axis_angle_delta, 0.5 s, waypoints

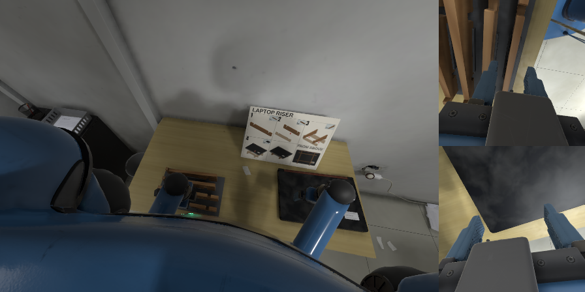R 352 -301 882, 10 -4 -99, 0 -100 4, 94. L 206 194 878, 0 0 -100, -99 -12 0, 42. Base. Camera 95 20 1603, 49 15 -86, 29 -96 0

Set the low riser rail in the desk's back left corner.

right position: 0.0 0.0 0.0
left position: -0.6 2.7 -8.4
base: 0.0 0.0 0.0
